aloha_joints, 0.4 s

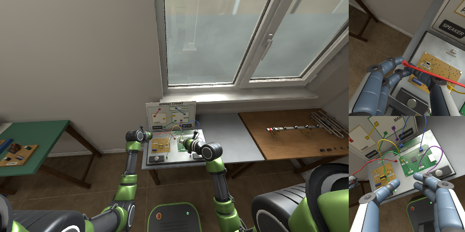R joints -8 -15 136 34 -72 111, 468 -116 1003, 53 3 -85, -29 -94 -21, 28, tips 0 -23 145, 12 22 146, -12 21 147. L joints -4 4 104 22 -74 110, 580 180 891, 32 24 -92, 41 -91 -9, 0, tips 0 7 142, 12 -14 148, -12 4 141. Torso joints 664. Base. Camera 112 -5 1668, 67 -5 -74, -7 -100 0
[-0.076, 0.064, 1.818, 0.387, -1.286, 1.912, 0.00, 0.000, 0.007, 0.142, 0.012, -0.014, 0.148, -0.012, 0.004, 0.141, -0.132, -0.270, 2.382, 0.602, -1.256, 1.932, 0.22, 0.000, -0.023, 0.145, 0.012, 0.022, 0.146, -0.012, 0.021, 0.147, 0.664, 0.000, 0.000, 0.000]

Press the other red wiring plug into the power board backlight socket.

[-0.275, 0.084, 1.668, 0.185, -1.054, 2.204, 0.00, 0.000, -0.017, 0.128, 0.012, 0.014, 0.134, -0.012, 0.015, 0.134, 0.060, -0.531, 2.506, 0.818, -1.214, 1.598, 0.21, 0.000, -0.023, 0.145, 0.012, 0.022, 0.146, -0.012, 0.021, 0.147, 0.664, 0.000, 0.000, 0.000]
